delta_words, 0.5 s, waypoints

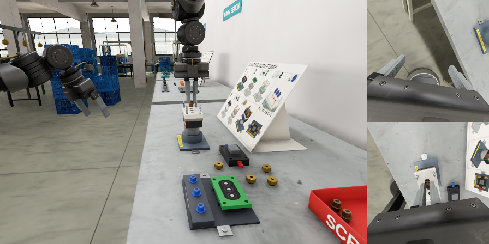R 25 144 736, 0 100 1, 100 0 10, 11. L -310 187 735, 32 91 27, 81 -11 -58, 110. Base. Camera 298, -1 29 96, 100 2 0

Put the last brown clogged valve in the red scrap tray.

R right 69 up 28 near 86 tipaway 0 close 11 L right 0 B500500500
